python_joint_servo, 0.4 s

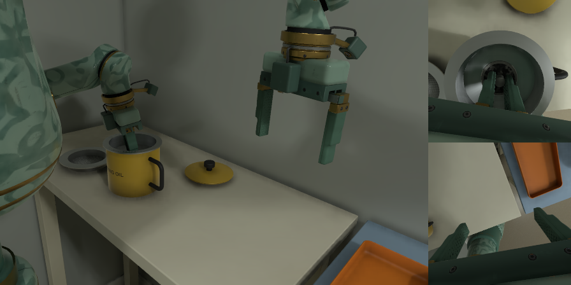R joints 88 48 -106 107 -123 88 -145, 416 -228 246, 0 0 -100, 0 -100 0, 110. L joints -5 -3 -10 111 138 115 143, 343 170 90, 20 -3 -98, -13 -99 0, 15. Torso joints 536. Base. Camera 42 -514 417, 58 73 -37, 79 -61 6
right.servo_j([1.542, 0.835, -1.846, 1.873, -2.145, 1.529, -2.528])
right.gripper.move(0.110)
left.servo_j([-0.093, -0.048, -0.178, 1.945, 2.402, 2.014, 2.491])
left.gripper.move(0.015)
torso.move(0.536)
base.move(0.000, 0.000, 0.000)

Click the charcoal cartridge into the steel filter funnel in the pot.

left.servo_j([-0.094, -0.049, -0.177, 1.944, 2.402, 2.011, 2.491])
left.gripper.move(0.032)
base.move(0.000, 0.000, -0.001)
